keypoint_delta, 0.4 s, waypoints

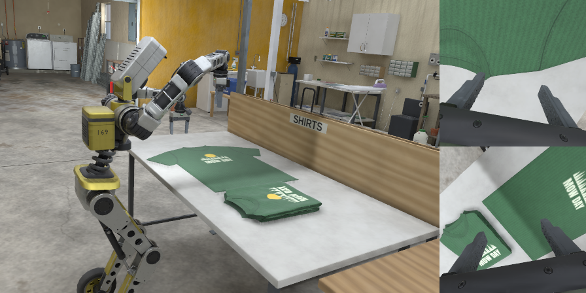R 14 284 1753, 0 100 0, -13 0 99, 85. L -200 546 2201, 0 100 0, -86 0 -51, 85. Base. Camera 1465, 2 27 96, 100 -8 0

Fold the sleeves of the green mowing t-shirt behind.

R537540472477500507524501492 L500513500505499503495500497 B500500500
